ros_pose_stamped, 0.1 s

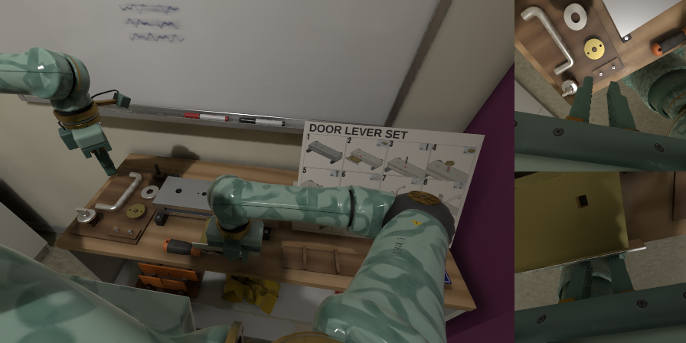R 361 -123 54, -1 -1 -100, 1 -100 1, 22. L 452 192 211, 0 0 -100, -70 -71 0, 20. Base. Camera 105 -202 584, 72 10 -69, 15 -99 1
right_pose: {position: {x: 0.3611, y: -0.1233, z: 0.0538}, orientation: {x: 1.000, y: 0.007, z: -0.004, w: 0.006}}
right_gripper: {position: 0.0215}
left_pose: {position: {x: 0.4522, y: 0.1922, z: 0.2108}, orientation: {x: -0.925, y: 0.380, z: -0.001, w: 0.001}}
left_gripper: {position: 0.0199}
base: {forward: 0.0000, left: 0.0000, turn_left: 0.000}

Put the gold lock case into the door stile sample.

right_pose: {position: {x: 0.3623, y: -0.0668, z: 0.0543}, orientation: {x: 1.000, y: 0.005, z: -0.001, w: 0.003}}
right_gripper: {position: 0.0000}
left_pose: {position: {x: 0.4519, y: 0.1922, z: 0.2109}, orientation: {x: -0.925, y: 0.380, z: -0.001, w: 0.001}}
